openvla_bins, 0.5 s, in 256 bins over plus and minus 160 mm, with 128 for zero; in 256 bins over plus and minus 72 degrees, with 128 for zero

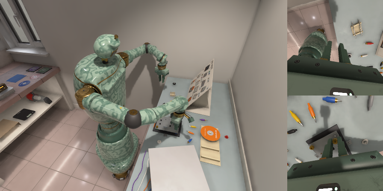R 214 203 979, 5 78 63, -54 55 -64, 15. L 154 -128 1293, 7 77 63, 73 39 -56, 21. Base. Camera 857, -5 -77 -63

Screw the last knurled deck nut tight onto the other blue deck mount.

128 135 135 128 128 128 20 128 128 128 128 128 128 48 128 128 128
